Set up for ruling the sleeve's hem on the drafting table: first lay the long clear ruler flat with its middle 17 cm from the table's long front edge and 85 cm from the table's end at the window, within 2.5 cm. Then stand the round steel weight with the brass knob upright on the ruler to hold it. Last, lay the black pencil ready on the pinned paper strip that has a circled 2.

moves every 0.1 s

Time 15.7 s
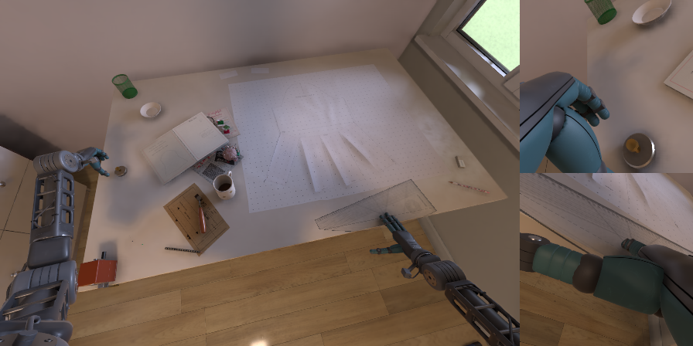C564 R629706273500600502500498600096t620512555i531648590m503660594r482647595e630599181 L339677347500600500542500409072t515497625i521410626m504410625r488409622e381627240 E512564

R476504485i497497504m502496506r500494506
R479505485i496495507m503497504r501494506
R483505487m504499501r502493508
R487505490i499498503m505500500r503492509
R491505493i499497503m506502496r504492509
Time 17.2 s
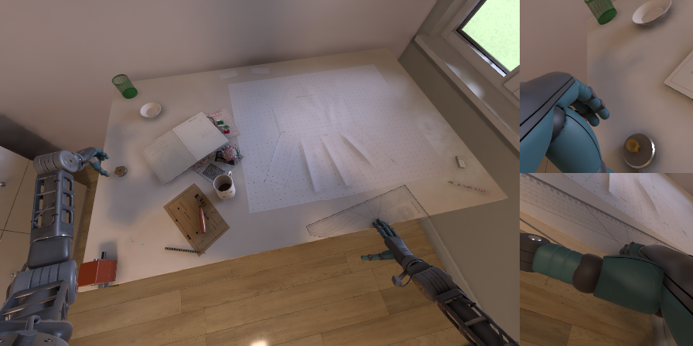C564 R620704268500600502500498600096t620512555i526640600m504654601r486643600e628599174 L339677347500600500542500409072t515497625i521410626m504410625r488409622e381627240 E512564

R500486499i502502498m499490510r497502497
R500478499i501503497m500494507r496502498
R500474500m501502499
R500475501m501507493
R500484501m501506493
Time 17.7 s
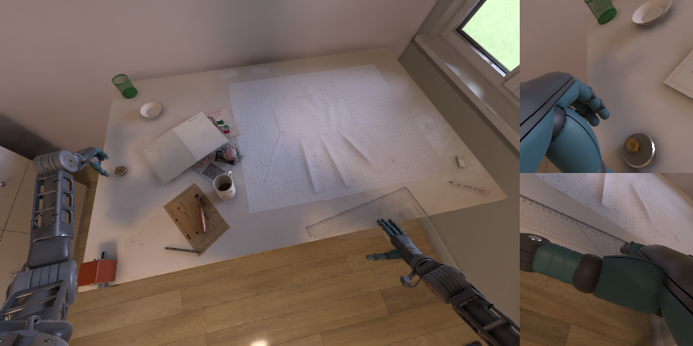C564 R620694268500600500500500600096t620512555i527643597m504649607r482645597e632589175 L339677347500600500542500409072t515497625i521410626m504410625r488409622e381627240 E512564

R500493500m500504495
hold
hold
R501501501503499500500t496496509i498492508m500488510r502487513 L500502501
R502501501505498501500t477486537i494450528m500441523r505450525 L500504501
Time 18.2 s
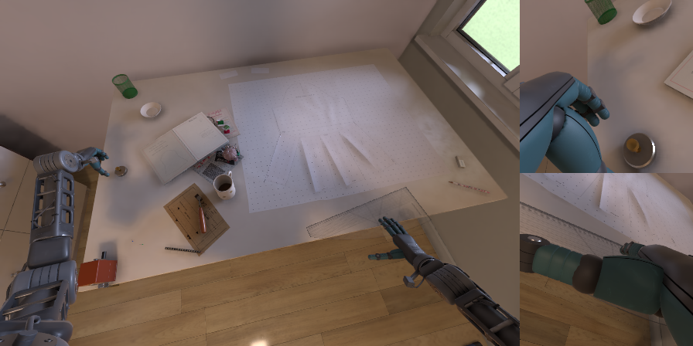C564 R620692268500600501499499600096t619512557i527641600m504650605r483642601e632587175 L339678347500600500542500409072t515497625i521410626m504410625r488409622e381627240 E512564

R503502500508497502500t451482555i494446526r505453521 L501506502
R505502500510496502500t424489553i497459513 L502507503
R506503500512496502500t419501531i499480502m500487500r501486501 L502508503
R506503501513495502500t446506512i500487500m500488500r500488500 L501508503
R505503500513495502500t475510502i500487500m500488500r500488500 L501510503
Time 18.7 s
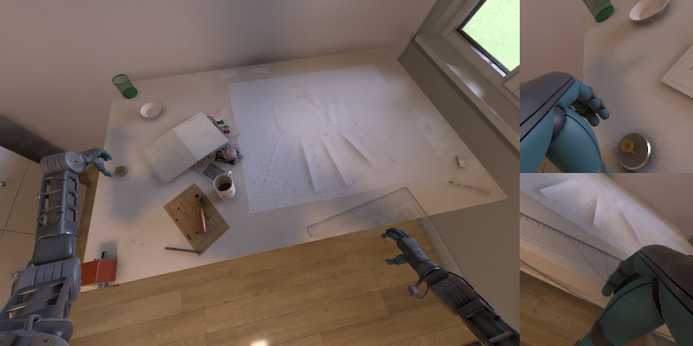C564 R622693269496598520492480598072t522498624i521581625m504590625r488589622e630590170 L339681348500600500542500409072t515497625i521410626m504410625r488409622e383627242 E512564

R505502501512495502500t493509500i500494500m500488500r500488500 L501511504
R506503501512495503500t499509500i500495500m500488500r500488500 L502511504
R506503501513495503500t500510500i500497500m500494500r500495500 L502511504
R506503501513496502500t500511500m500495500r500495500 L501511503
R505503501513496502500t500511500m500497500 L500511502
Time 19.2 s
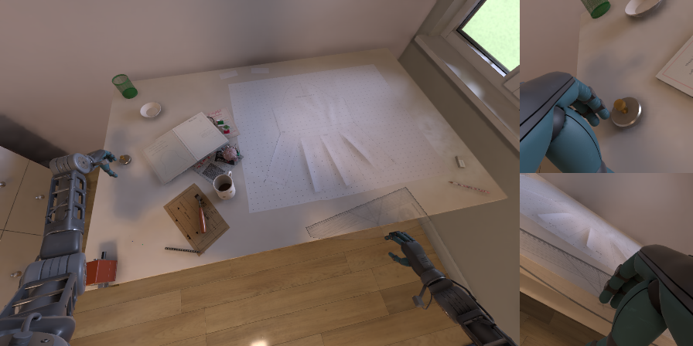C564 R625694271489591541485458590045t515513625i521572625m504575625r488575622e627597169 L340687350500600500542500409072t515497625i521410626m504410625r488409622e384627245 E512564

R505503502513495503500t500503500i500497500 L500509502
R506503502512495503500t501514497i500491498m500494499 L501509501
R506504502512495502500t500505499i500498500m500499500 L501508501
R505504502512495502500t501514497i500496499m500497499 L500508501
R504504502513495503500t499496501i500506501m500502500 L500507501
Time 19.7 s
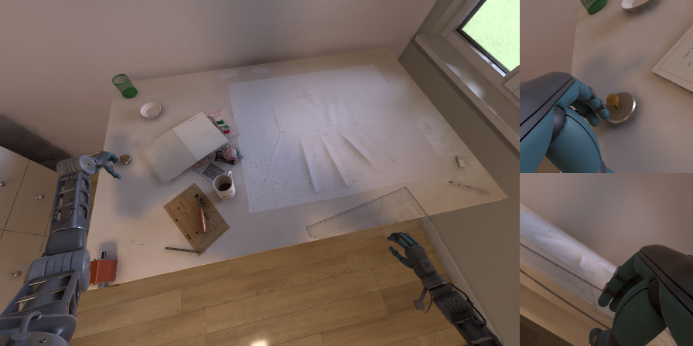C564 R627696272480578559480438576026t516527623i521567625m504570625r488572622e623607171 L340692350500600500542500409072t515497625i521410626m504410625r488409622e386628247 E512564

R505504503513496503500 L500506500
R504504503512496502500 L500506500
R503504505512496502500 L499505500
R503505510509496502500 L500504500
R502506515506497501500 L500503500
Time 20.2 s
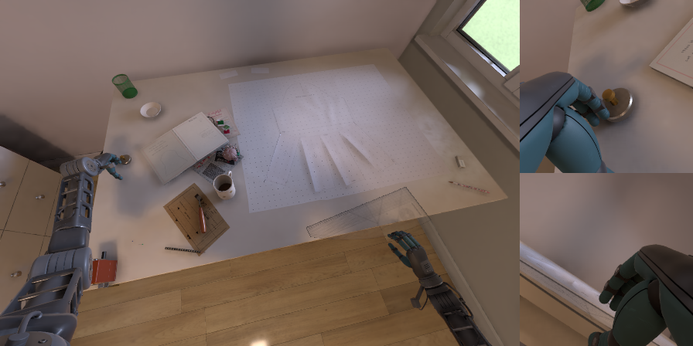C564 R629697275472563572478423559035t515522624i521572625m504571625r488572622e616620180 L340695350500600500542500409072t515497625i521410626m504410625r488409622e386628248 E512564

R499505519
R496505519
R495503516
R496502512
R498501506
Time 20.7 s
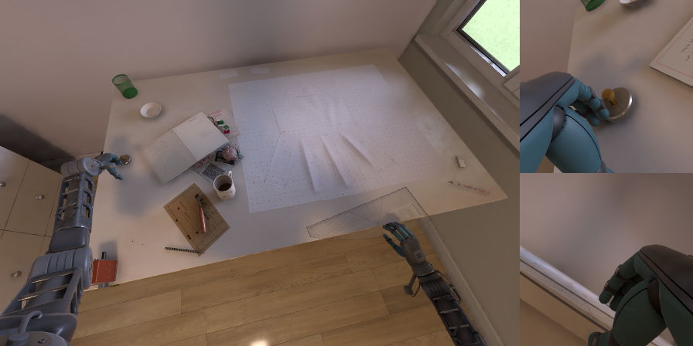C564 R627699284471562573477421557035t515522624i521572625m504571625r488572622e614625188 L340695351500600500542500409072t515497625i521410626m504410625r488409622e387628248 E512564

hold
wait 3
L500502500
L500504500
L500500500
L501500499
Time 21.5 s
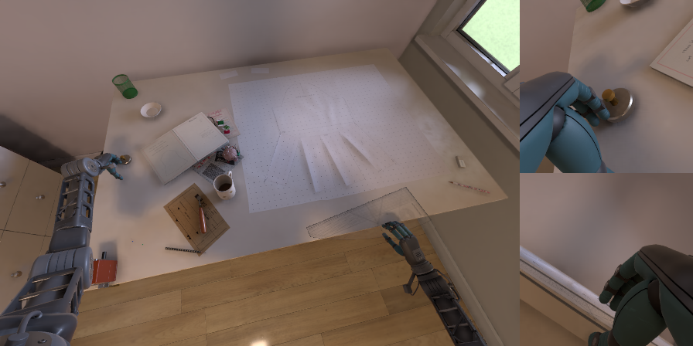C564 R627699285471562573477421557035t515522624i521572625m504571625r488572622e614625188 L340695351500600501542500409072t515497625i521410625m504410625r488409622e387628248 E512564

hold
hold
hold
hold
L500493499500499500500t500502500i500498500m500498500r500498500
L499486499500497500500
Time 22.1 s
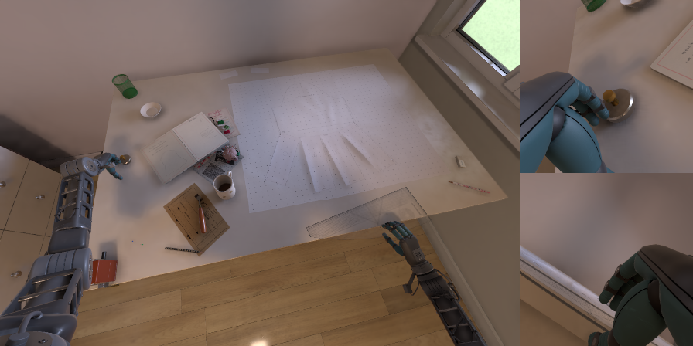C564 R627699285471562573477421557035t515522624i521572625m504571625r488572622e614625188 L340693350500600500543500410074t515498625i521408626m504409625r488408622e386628248 E512564

L497479500500496500500m500498500
L496476504500495500500
L498479513500494500500
L500486522500494500500
L502494527499495500500
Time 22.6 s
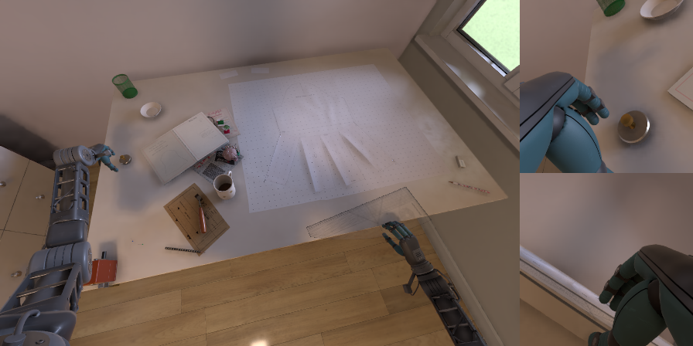C564 R627699285471562573477421557035t515522624i521572625m504571625r488572622e614625188 L339684357500600500552500415075t515498625i521408626m504408625r487407622e386626251 E512564

L501500528499495500500
L501510524500496500500
L501518518501497501500
L501522510
L501522504
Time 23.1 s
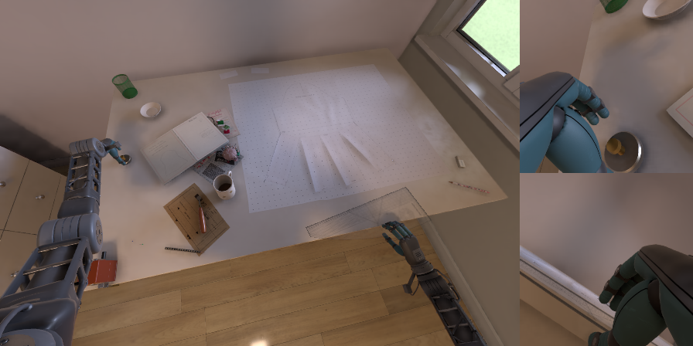C564 R627699285471562573477421557035t515522624i521572625m504571625r488572622e614625188 L340691366500600500556500417076t515498625i521408626m504408625r488407622e391619267 E512564

L500518501500500500500
L501512500
L500505500
L500502500
hold
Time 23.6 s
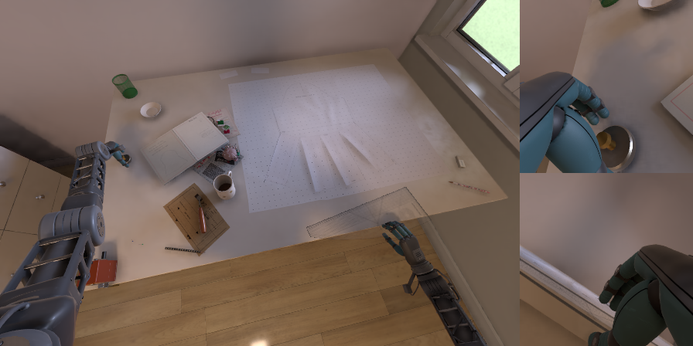C564 R627699285471562573477421557035t515522624i521572625m504571625r488572622e614625188 L340696366500600500556500417076t515498625i521408626m504408625r488407622e393616271 E512564

hold
hold
L500502500
L500504500
L500505500
L500505500
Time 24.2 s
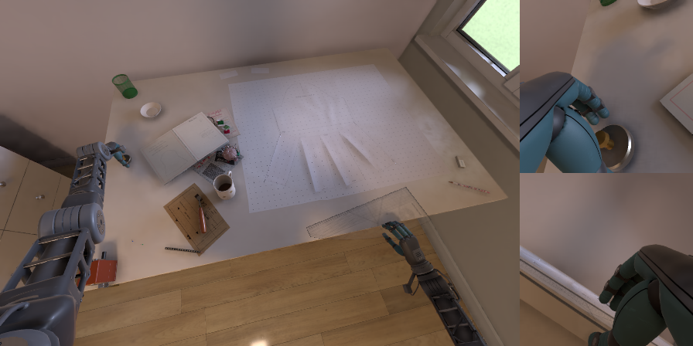C564 R627699285471562573477421557035t515522624i521572625m504571625r488572622e614625188 L340697366500600500556500417076t515498625i521408626m504408625r488407622e394615272 E512564

L500504500
L500504500
L500504500
L500500500
hold
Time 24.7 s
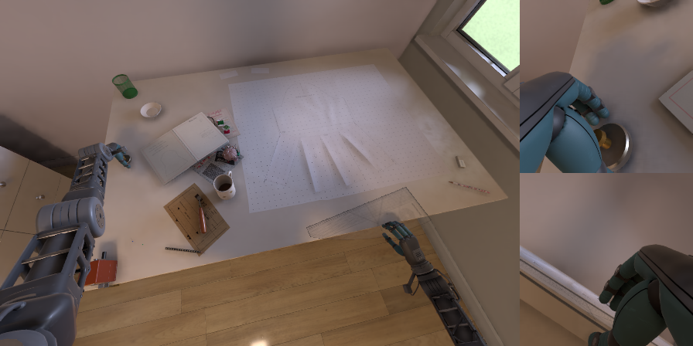C564 R627699285471562573477421557035t515522624i521572625m504571625r488572622e614625188 L340698366500600500556500417075t515498625i521408626m504408625r488407622e394613274 E512564

hold
hold
hold
hold
Rt500502500i500498500m500499500r500497500 Lt500498500i500502500m500502500r500502500
Rt500505500i500496500m500496500r500495500 Lt500496500i500504500m500505500r500505500
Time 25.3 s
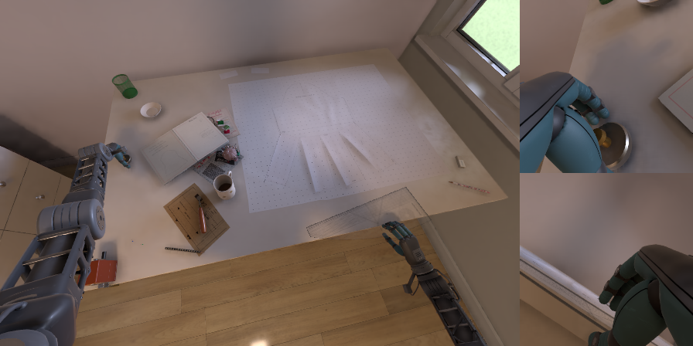C564 R627699285471562573477421557033t515523624i521571625m504571625r488570622e614625188 L340698366500600500556500417074t515497625i521409625m504409625r488408622e394613274 E512564

Ri500496500r500495500 Lt500496500i500504500m500505500r500505500
Rt500504500i500496500m500496500r500495500 Lt500496500i500504500m500505500r500505500
Rt500504500i500496500m500496500r500495500 Lt500496500i500505500m500505500r500505500
Rt500499500i500496500r500495500 Lt500496500i500505500m500505500r500505500
Ri500495500m500496501r500495500 Lt500496500i500505500m500505500r500505500
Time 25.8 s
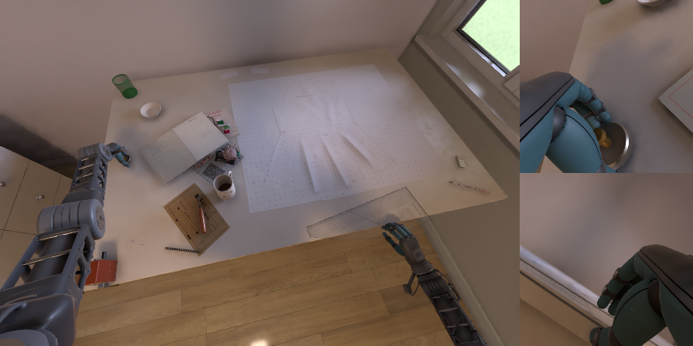C564 R627699285471562573477421557023t515526624i521564625m504564625r488562622e614625188 L340698366500600500556500417059t515491625i521416625m504417625r488417622e394613274 E512564

Ri500495500m500496501r500495500 Lt500496500i500505500m500505500r500505500
Ri500495500m499496500r500495500 Lt500496500i500505500m500505500r500505500
Ri500495500m499494500r500495500 Lt500496500i500505500m500505500r500505500
Ri500495500m500495500r500495500 Lt500496500i500505500m500505500r500505500
Ri500495500m500495500r500494500 L500500500t500496500i500505500m500505500r500505500
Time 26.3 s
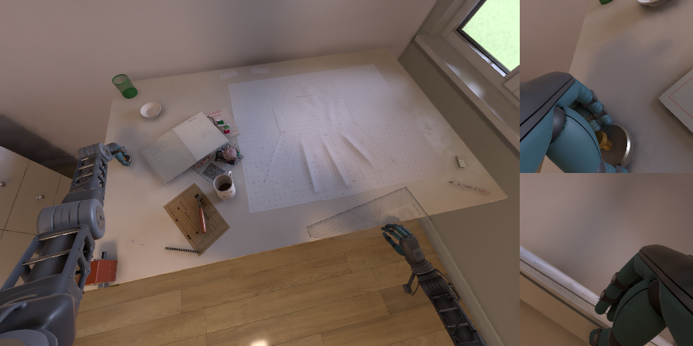C564 R627699285471562573477421557016t515525624i521556626m504557626r488554622e614625188 L340698366500600500556500417048t515486625i521423626m504424626r488425622e394613274 E512564

Ri500495500m500494500 Lt500498500i500501500m500501500r500504500
Rt500502500i500496500m500497500 Lt501486498i500506499m500503499
Rt501511498i500495498m500498498 Lt502475495i500512497m500505498
Rt502522495i499490496m501495497 Lt502471493i500516496m500508497
Rt503529490i499486493m501493496r500497500 Li499516497
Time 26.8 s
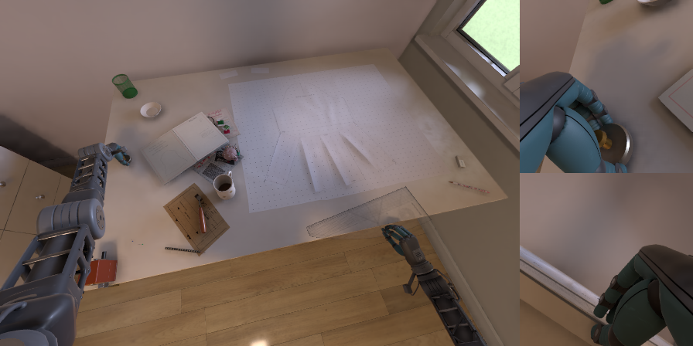C564 R627699285471562573477421557007t515530624i521551625m504553625r488551622e614625188 L340698366500600500556500417045t516483624i522423625m504424625r488428622e394613274 E512564

Ri499485493m501491496 Lt502472493i499519496m500511497r500503500
Ri498484492m500489495r501495497
Rr501494497
Rt501525490i496485493
Rr501495498
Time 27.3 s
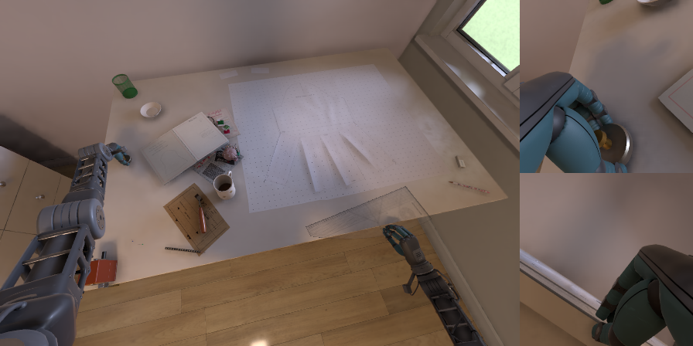C564 R627699285471560574477420556005t515531624i518550624m503553625r487549622e613625188 L340698366500600500556500417044t515483624i521424625m503424625r488431622e394613274 E512564

R500497501 L500498500
R500490503 L500495500
R500481506 L499490500
R498474509497500500500 L499486501
R496467515 L500481501
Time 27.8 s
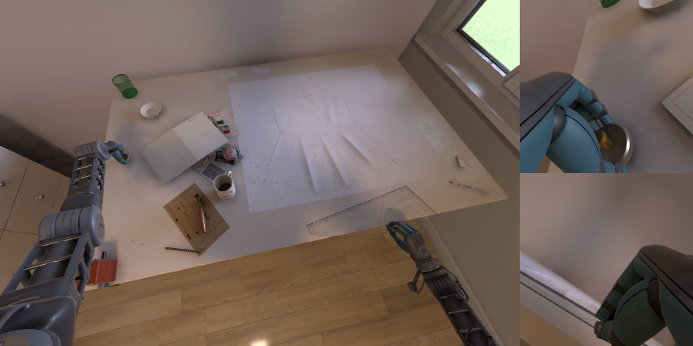C564 R627691287471561574477421557000t514536622i517549624m503550624r488548621e617620184 L340695366500600500556500417044t516483624i521424625m503424625r488431622e393616271 E512564

R494464520t503522493i502484493m502491496r501496498 L502478500
R492462523 L503476499
R489462523499500500500 L505475498
R486463522 L507474497
R485463521 L509475496
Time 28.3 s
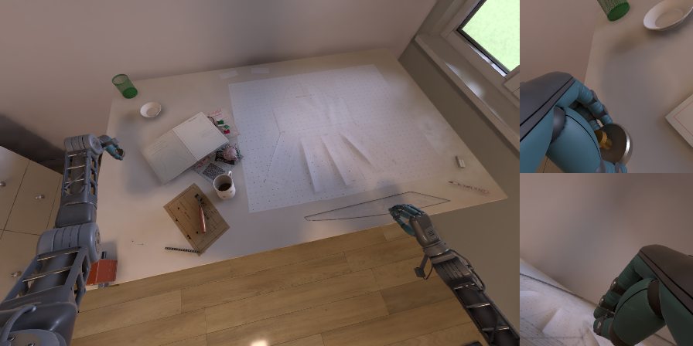C564 R621670299471563572477423559000t516537623i520550625m505549625r488548621e624610180 L343682365500600500556500417044t516483624i521424625m503424625r488431622e390622262 E512564

R478468520500499501500t501520492i499481491m500491495 L510476496t501472493m501511498
R470475519 L511477496
R463485518 L511479496
R459493515501499500500 L510481495
R458498514 L509483496
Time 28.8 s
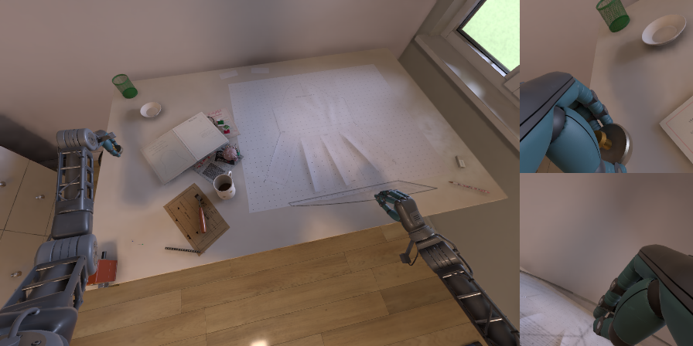C564 R603661308470563571476423558000t516537623i521550625m504548625r488547621e625609181 L348671362500600500556500417044t515483624i521424625m504424626r488431622e388625256 E512564

R457499513501499500500 L509485497
R457499513 L508487497
R457499513500499500500 L507489497
R457499513500498500500 L505492498
R457499514 L504493499
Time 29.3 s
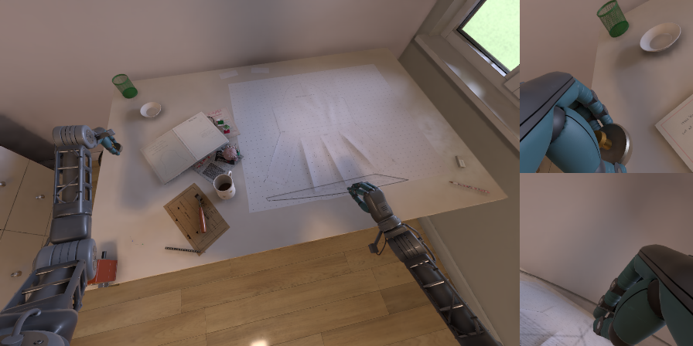C564 R581661315469563571475423558000t516537623i521550625m504548625r488547621e619618184 L352665361500600500556500417044t515483624i521424625m504424626r488431622e388626253 E512564

R460503513 L503495499
R463509511
R474517507
R486523504
R496524500t499519492
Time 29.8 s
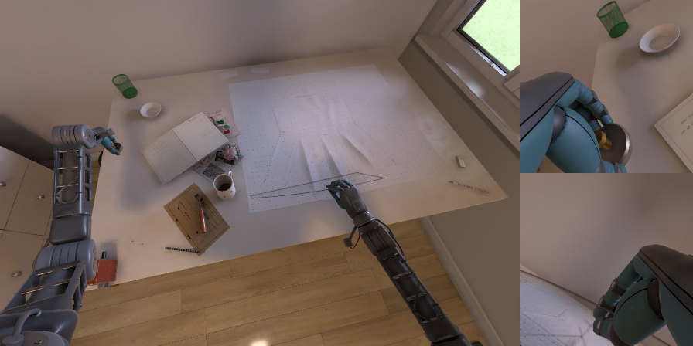C564 R567669319469563571475422558000t516537623i521550625m504548625r488547621e610628189 L352665361500600500556500417044t515483624i521424625m504424626r488431622e388627253 E512564

R500521499
R501517497
R501512497
R501507497
hold
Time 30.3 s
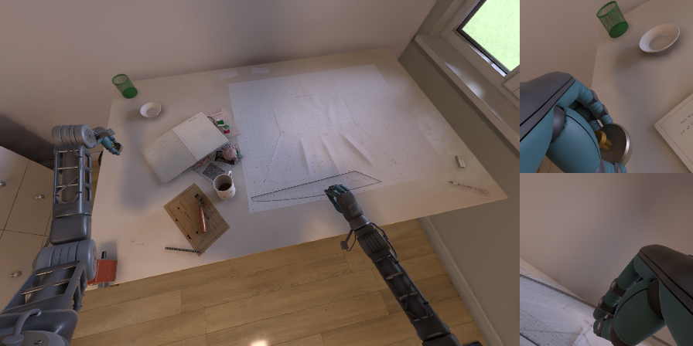C564 R567676317469563571475422558000t515536623i520549625m504548625r488547621e607631189 L352665361500600500556500417044t515483624i521424625m504424626r488431622e388626253 E512564

hold
hold
R500500501500499501500
Ri499485493m501493495r500498499
R501501498t499514495i499488495m501494496r500499500
R502504494501500500500t499510497i500490496m501496497
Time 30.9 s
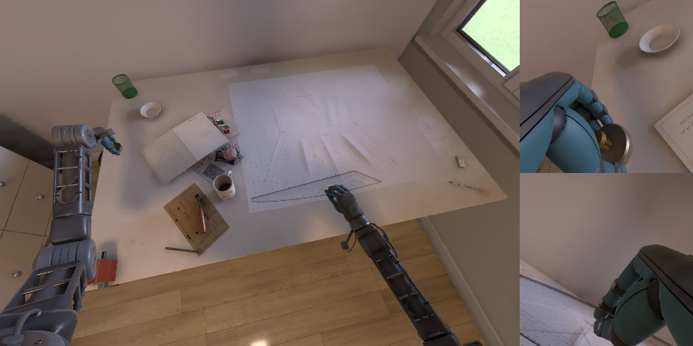C564 R567676317468563571475422557000t515536623i520549625m504548624r488548621e608630190 L352665361500600500556500417044t515483624i521424625m504424626r488431622e388626253 E512564

R503509490502501501500t498507498i500491496r500499500
R504514489t498505498i500493497
R503518488500501500500t498505499i499495498m500497498
R504519489500502500500t499505499i500494498
R503521489500502500500t499505499m500498499
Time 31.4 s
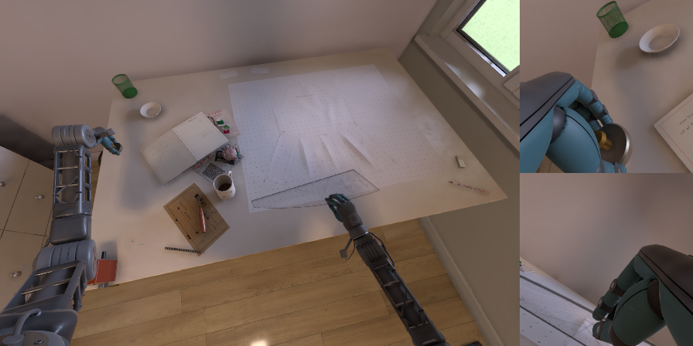C564 R569683312469561573476421556000t514533624i521548625m504548624r488547622e604633186 L352665361500600500556500417044t515483624i521424625m504424626r488431622e388626253 E512564

R502522491500502500500i499495498
R502518494i499497499
R501515497500501500500m500499500
R501510498i500498499
R500506499
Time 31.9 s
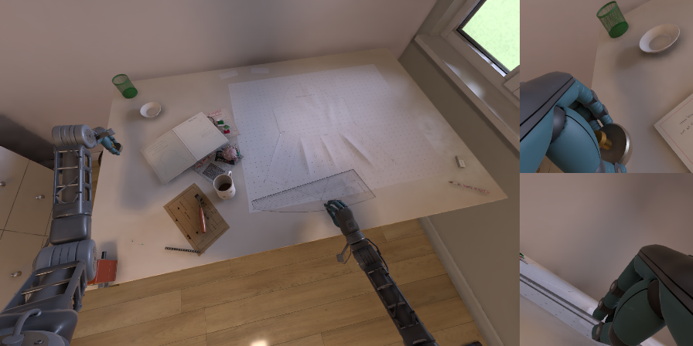C564 R570692308470561574478421557001t514531625i521547624m504548624r488547621e600635185 L352665361500600500556500417044t515483624i521424625m504424626r488431622e388626253 E512564

R500502500499500499500
Rt500508498i500499500
R500500500
hold
Rt500507498m500499499
R500502500497501499500t500503499i500499500m500499500
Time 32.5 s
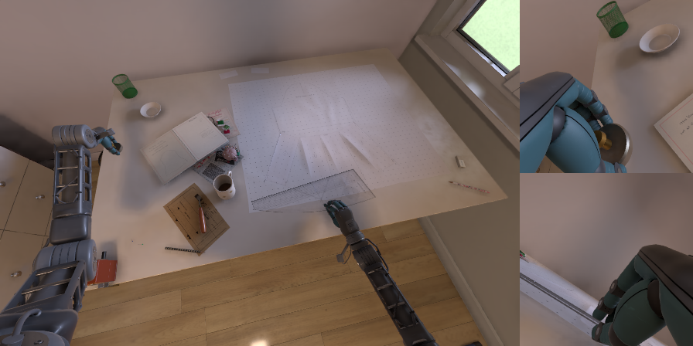C564 R570693308471561573477421557002t514531625i521548625m504548624r488547621e600635185 L352665361500600500556500417044t515483624i521424625m504424626r488431622e388626253 E512564

R501503499494501498500t500499500i500501500m500501500r500501500
R501502500492501497500t500498500i500502501m500503500r500503500
R501499502491500497500t500497500i500504501m500505500r500505500
R499497504491500497500t500490499i500522501m500517500r500517501 Lt503472493m501512496
R499496505492500497500t501485499i500526500m500520501r500520500
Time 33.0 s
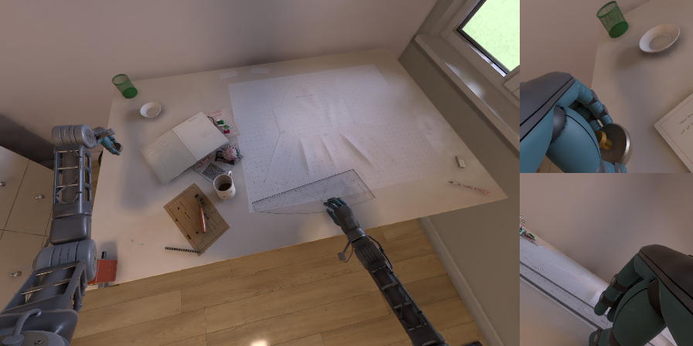C564 R571693309475573564474432568025t514520625i521561626m504560624r488559622e604632185 L352665361500600500556500417044t515483624i521424625m504424625r488431622e388626253 E512564

R498497505492500497500t501487499i500519500
R498497504492500497500t501491499i500506499m500508501r500510500
R498498503491500497500m500503500
R498499504492500497500
R498499505492500497500t501500500
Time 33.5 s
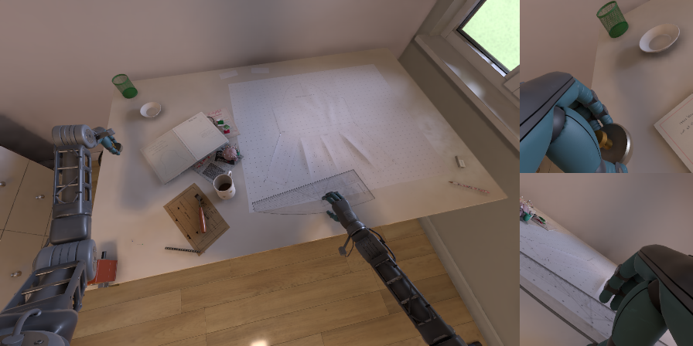C564 R570693310480583552471444577048t515509623i521573625m504572625r488573622e610628189 L352665361500600500556500417044t516483624i521424625m504424625r488431622e388626253 E512564

R498498505492500497500t501502500
R499498504494500497500t500504500
R500499502t500505500
Rt500505500
Rt500505500
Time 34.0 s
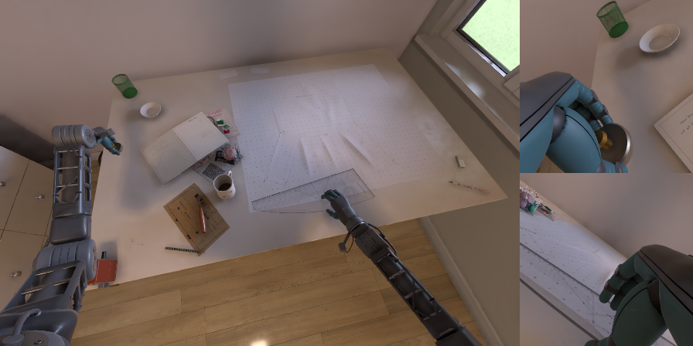C564 R570693311482587546469450581044t516513624i521573625m504572625r488573622e614625193 L352665361500600500556500417044t516483624i521424625m504424625r488431622e388626253 E512564

Rt499504501
Rt499504501
Lt501471493m501511497
hold
R500500498498500500500
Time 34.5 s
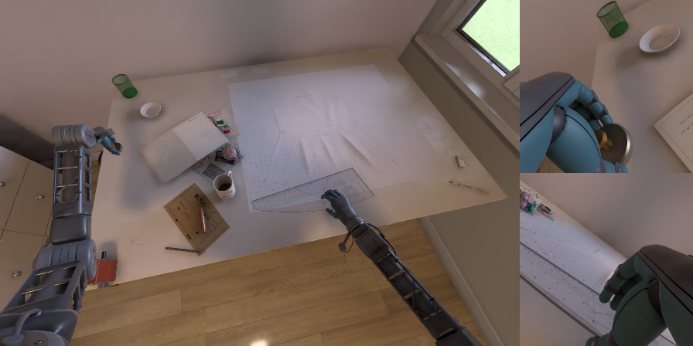C564 R570693311482587546469450581041t515517625i521573625m504572625r488573622e614625193 L352665361500600500556500417044t516483624i522424625m505424625r488431622e388626253 E512564

R501501495496499499500
R502501494494499498500
R503501494493500497500t500500499
R503501493494500497500
R502502492t500501500
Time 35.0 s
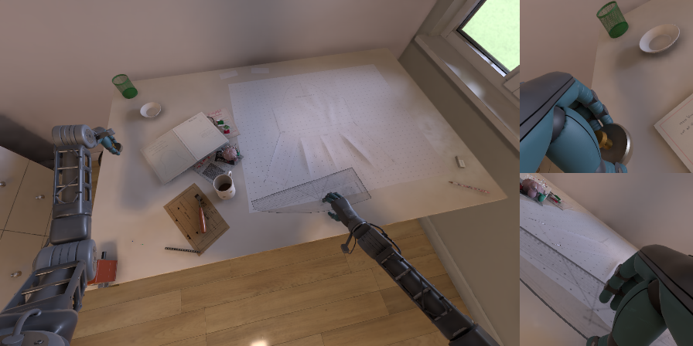C564 R571694307485592537467460585040t515517624i521573625m504572625r488573622e619619195 L352665361500600500556500417044t516483624i522424625m505424625r488431622e388627253 E512564

R503501491498500500500t500504500
R503500490499500500500
R504499490t500503500
R503499488
R503495489501500501500
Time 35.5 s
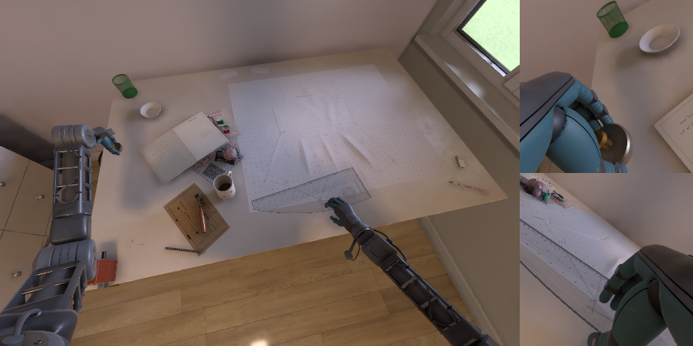C564 R573693302485592537467461586036t515521624i521573625m504572625r488573622e620617191 L352665361500600500556500417044t516483624i522424625m505424625r488431622e388626253 E512564

R503492491503500501500
R502487495505500502500
R501484497506500502500
R500483500507500502500
R499483502507500503500
